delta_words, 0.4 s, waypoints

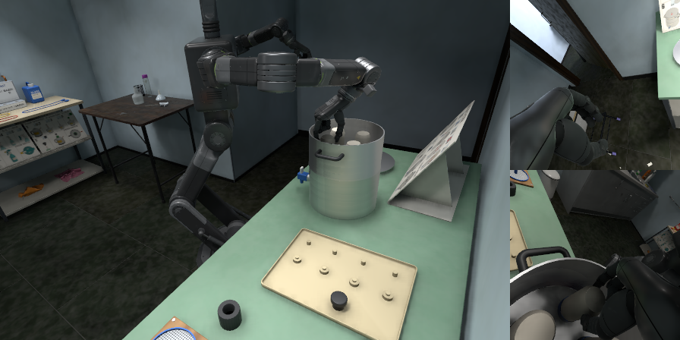R 198 394 894, -1 100 0, -100 -1 -5, 26, tips 14 19 124, 15 75 125, 7 45 63, -10 42 56, -22 42 51. L 216 302 1596, 0 100 0, -100 0 -2, 26, tips 15 -26 124, 24 -67 125, 6 -67 125, -10 -41 66, -21 -39 60. Base. Camera 641, -4 48 88, 100 8 0

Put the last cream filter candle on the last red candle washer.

R right 0 cw 17 close 15t502517497i502481496m500500500r500501499l500500501 L right 1 close 1t500500500i500499500m500500500r500500500l500500500 B500500500
